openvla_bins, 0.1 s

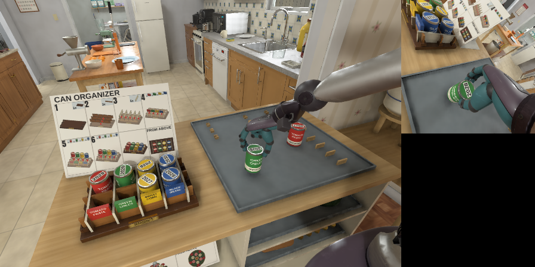R 176 52 643, 5 82 57, -81 -30 50, 48, tips 15 14 124, 23 77 125, 6 77 125, -10 40 60, -21 40 54. Base. Camera 528, -5 -82 -57

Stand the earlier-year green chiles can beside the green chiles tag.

128 123 125 128 128 128 87 128 128 128 128 128 128 128 128 128 128 128 128 128 128 128 128 128 128
